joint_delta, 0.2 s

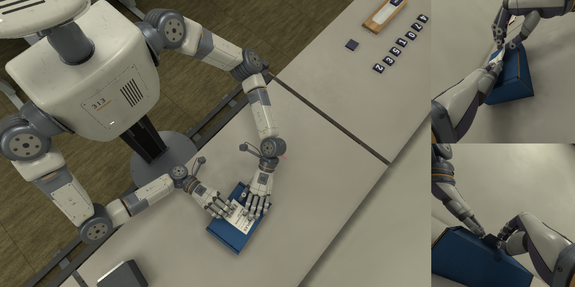R joints 32 19 -91 90 -74 -78 110, 519 25 98, 90 12 -42, 42 6 91, 5, tips 15 36 125, 21 55 125, 4 57 125, -12 53 121, -27 53 109. L joints 30 40 -49 85 -90 40 125, 547 135 23, 13 -25 -96, -42 86 -28, 31, tips 56 -104 74, 27 -145 96, 4 -155 100, -18 -145 97, -40 -123 85. Torso joints 769. Base. Camera 550 -53 1013, -24 23 -94, 72 70 -2

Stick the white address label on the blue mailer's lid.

R501502501506502501496522t500488499i500511500m500509500r500514500l500512500 L508498489494482508520485t500500501i501505506m499506507r500503503l500500500 B500500500
